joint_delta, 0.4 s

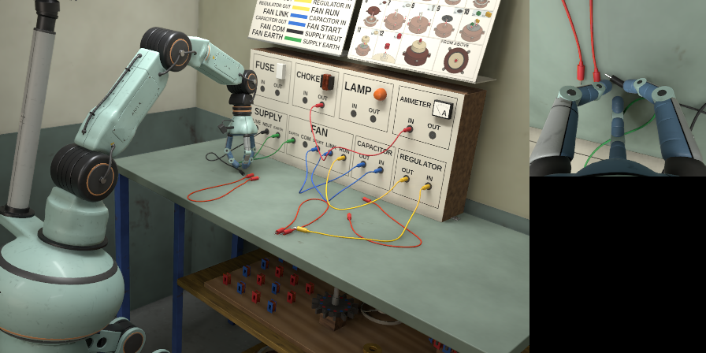R joints -10 25 80 -12 70 -52, 525 44 33, -8 -18 -98, 40 90 -19, 20, tips 0 -18 147, 15 9 147, -15 9 147. Torso joints 101. Base. Camera -693 -1259 630, 67 66 -34, 72 -69 7

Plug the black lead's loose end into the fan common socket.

R501502519498479501499i500500500m500500500 B500500500
